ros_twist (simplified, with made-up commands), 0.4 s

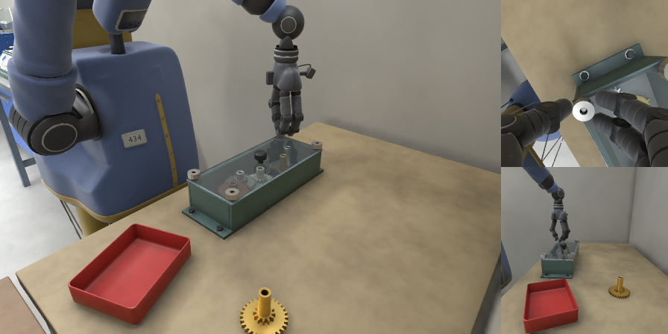R 480 210 926, 0 0 -100, 87 -49 0, 25, tips 0 -26 176, 15 21 177, -15 21 177. Base. Camera 1000 -501 1283, -58 65 -48, 74 67 0

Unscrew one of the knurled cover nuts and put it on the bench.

twist: {linear: {x: 0.004, y: 0.002, z: 0.001}, angular: {x: 0.01, y: 0.00, z: -1.96}}
gripper: {position: 0.026}
thumb: {thumb_x: 0.000, thumb_y: 0.000, thumb_z: 0.000}
index: {index_x: 0.000, index_y: 0.000, index_z: 0.000}
middle: {middle_x: 0.000, middle_y: 0.004, middle_z: 0.000}
cmd_vel: {linear: {x: 0.000, y: 0.000}, angular: {z: 0.000}}
